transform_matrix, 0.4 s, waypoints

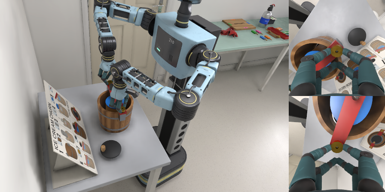R 384 -123 207, 0 0 -100, 98 18 0, 22, tips 18 -18 130, 19 20 131, -19 4 126, -19 -5 126. L 428 90 207, 0 0 -100, 82 57 0, 22, tips 19 19 130, 19 -19 131, -19 -5 126, -19 5 126. Base. Camera 797 737 952, -47 -59 -66, -84 53 12
right matrix: -0.184 0.983 -0.003 0.384 0.983 0.184 -0.001 -0.123 0.000 -0.003 -1.000 0.207; gripper: 0.022; thumb: 0.018 -0.018 0.130; index: 0.019 0.020 0.131; middle: -0.019 0.004 0.126; ring: -0.019 -0.005 0.126
left matrix: -0.572 0.820 -0.003 0.428 0.820 0.572 0.002 0.090 0.003 -0.002 -1.000 0.207; gripper: 0.022; thumb: 0.019 0.019 0.130; index: 0.019 -0.019 0.131; middle: -0.019 -0.005 0.126; ring: -0.019 0.005 0.126
base: 0.000 0.000 0.000

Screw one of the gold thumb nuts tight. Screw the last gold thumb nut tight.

right matrix: 0.418 0.908 -0.002 0.372 0.908 -0.418 0.000 -0.121 -0.001 -0.002 -1.000 0.208; gripper: 0.008; thumb: 0.019 0.012 0.113; index: 0.018 -0.026 0.098; middle: -0.019 -0.025 0.102; ring: -0.019 0.026 0.102
left matrix: 0.017 1.000 0.003 0.416 1.000 -0.017 0.003 0.086 0.003 0.003 -1.000 0.208; gripper: 0.007; thumb: 0.019 -0.010 0.115; index: 0.020 0.024 0.103; middle: -0.019 0.021 0.107; ring: -0.019 -0.020 0.107
